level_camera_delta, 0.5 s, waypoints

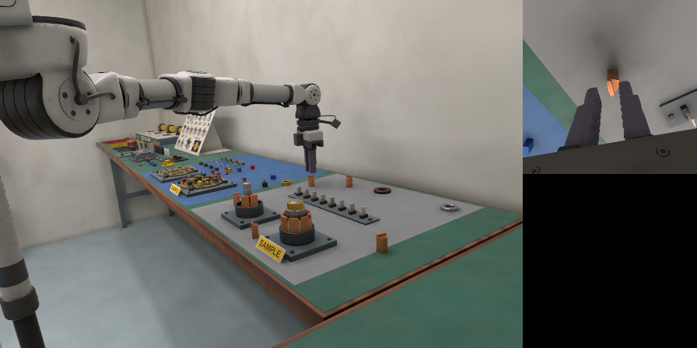R 133 247 1075, 0 100 0, 23 0 -97, 20. Base. Camera 305, -2 23 97, 100 8 0

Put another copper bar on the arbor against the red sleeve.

R500512500500501500500 B500500500
